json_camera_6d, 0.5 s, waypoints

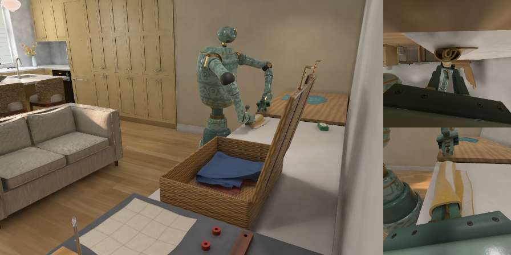R 448 -48 2077, 46 12 88, 89 -12 -44, 11. L 577 -145 2288, -45 60 -66, 80 -7 -60, 27. Base. Camera 1405, -1 -95 -30
{"right": {"position": [0.448, -0.048, 2.077], "rotation": [-0.049, -0.986, 0.161, 0.889, -0.116, -0.443], "gripper": 0.011}, "left": {"position": [0.577, -0.145, 2.288], "rotation": [0.406, 0.794, 0.453, 0.797, -0.066, -0.600], "gripper": 0.027}, "base": [0.000, 0.000, 0.000]}

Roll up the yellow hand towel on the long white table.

{"right": {"position": [0.448, -0.049, 2.076], "rotation": [-0.052, -0.986, 0.157, 0.889, -0.118, -0.443], "gripper": 0.010}, "left": {"position": [0.576, -0.150, 2.285], "rotation": [0.464, 0.777, 0.426, 0.765, -0.110, -0.634], "gripper": 0.032}, "base": [0.000, 0.000, 0.000]}
